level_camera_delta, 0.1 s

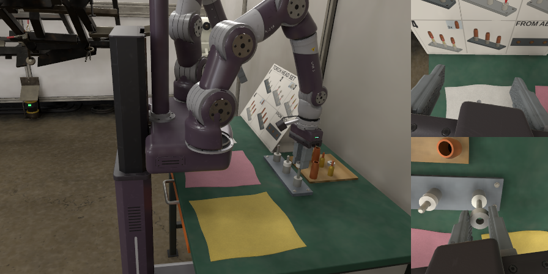R 321 498 934, 0 100 -1, 41 -1 -91, 26. L 165 338 1394, 46 88 11, 5 9 -99, 94. Base. Camera 1414, 2 41 91, 100 -4 0

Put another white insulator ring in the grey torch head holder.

R501503501500500500497
